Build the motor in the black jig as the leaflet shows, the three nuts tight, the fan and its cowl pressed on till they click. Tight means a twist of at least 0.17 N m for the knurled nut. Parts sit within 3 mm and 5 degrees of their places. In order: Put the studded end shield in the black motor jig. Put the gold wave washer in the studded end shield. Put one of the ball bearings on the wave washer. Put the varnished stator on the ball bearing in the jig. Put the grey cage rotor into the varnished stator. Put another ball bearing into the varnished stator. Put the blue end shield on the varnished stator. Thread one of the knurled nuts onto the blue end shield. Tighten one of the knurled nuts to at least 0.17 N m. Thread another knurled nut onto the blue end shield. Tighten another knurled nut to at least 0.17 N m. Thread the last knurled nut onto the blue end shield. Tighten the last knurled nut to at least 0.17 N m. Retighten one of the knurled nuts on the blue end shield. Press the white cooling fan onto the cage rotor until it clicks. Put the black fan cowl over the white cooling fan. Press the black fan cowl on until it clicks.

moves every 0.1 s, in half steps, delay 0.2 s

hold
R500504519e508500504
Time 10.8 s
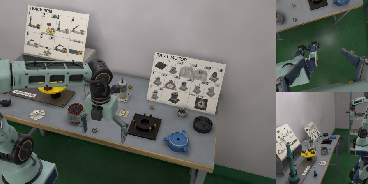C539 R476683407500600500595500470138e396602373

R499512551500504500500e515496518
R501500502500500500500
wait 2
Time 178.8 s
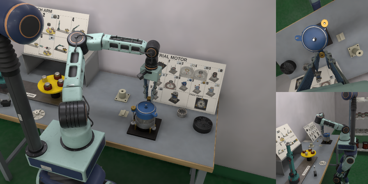C539 R525723513500600500412500548024e438652522

R500500500502536499500
R500500500502542499500
R500500500500540500500
R500500500500526500500e502514506
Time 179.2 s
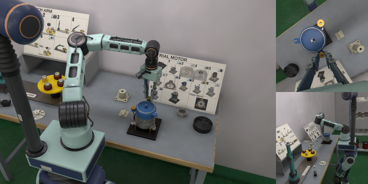C539 R525723513500600500422500562024e438655523

hold
hold
R500500500500518500500
R500500500500536500500
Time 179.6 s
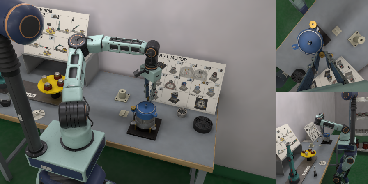C539 R525723513500600500432500573024e438657524

R500500500500544500500
R500500500500542500500
R500498500500526500500e504512505
hold
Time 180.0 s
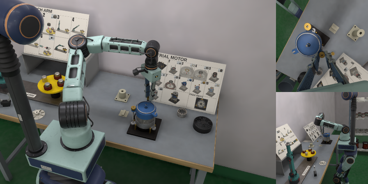C539 R525723513500600500453500588024e439659525

hold
hold
hold
hold
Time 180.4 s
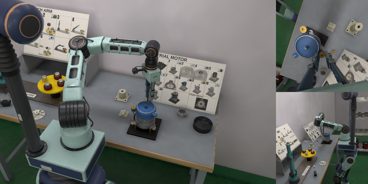C539 R525723513500600500460500591024e439660525

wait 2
R500496500502518499500
R500496500502536499500
R500496500500544500500
R500496500500542500500e504516505
R500496500502526499500
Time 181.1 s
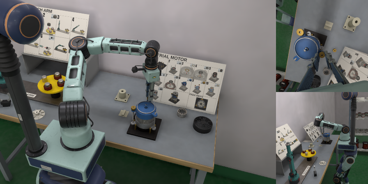C539 R525723513500600500480500598024e439661526

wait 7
R500494500500500500510
hold
hold
hold
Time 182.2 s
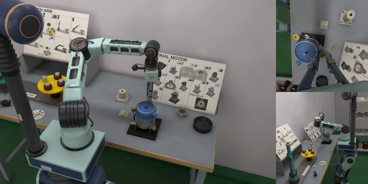C539 R525723513500600500492500600024e439663526

hold
hold
hold
hold
R500502500500478500500
